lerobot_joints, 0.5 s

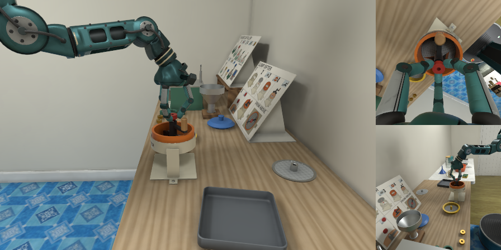R joints -27 21 75 -16 -60 -155, 524 200 178, 0 0 -100, -99 -10 0, 22, tips 0 -19 151, 18 10 152, -16 9 150. Torso joints 844. Base. Camera 536 -489 412, 4 93 -36, 100 -5 0
{"j1.pos": -27.3, "j2.pos": 21.3, "j3.pos": 75.3, "j4.pos": -15.9, "j5.pos": -59.7, "j6.pos": -155.0, "grip.pos": 15, "thumb_x.pos": 0.0, "thumb_y.pos": -19.3, "thumb_z.pos": 150.8, "index_x.pos": 17.5, "index_y.pos": 10.1, "index_z.pos": 151.7, "middle_x.pos": -15.7, "middle_y.pos": 9.0, "middle_z.pos": 150.4, "t1.pos": 844.1, "forward.pos": 0.0, "left.pos": 0.0, "turn_left.pos": 0.0}

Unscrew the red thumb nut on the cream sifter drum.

{"j1.pos": -30.7, "j2.pos": 25.2, "j3.pos": 69.1, "j4.pos": -32.0, "j5.pos": -70.0, "j6.pos": -124.6, "grip.pos": 21, "thumb_x.pos": 0.0, "thumb_y.pos": -25.0, "thumb_z.pos": 150.8, "index_x.pos": 22.6, "index_y.pos": 13.3, "index_z.pos": 151.2, "middle_x.pos": -20.3, "middle_y.pos": 11.5, "middle_z.pos": 150.1, "t1.pos": 844.1, "forward.pos": 0.0, "left.pos": 0.0, "turn_left.pos": 0.0}
